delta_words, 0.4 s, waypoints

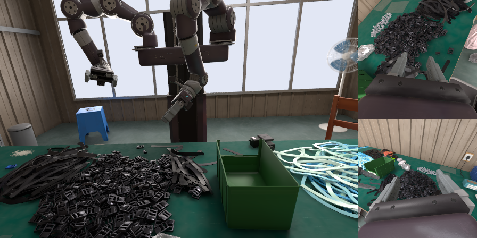R -316 91 788, 30 15 -94, -90 -27 -34, 94. L -62 246 732, -63 61 -49, -29 39 87, 52. Camera 405, -2 33 95, 100 6 0

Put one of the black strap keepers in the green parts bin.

R right 0 tipaway 0 L left 82 down 96 away 19 tipaway 15 cw 2 tipleft 15 close 3
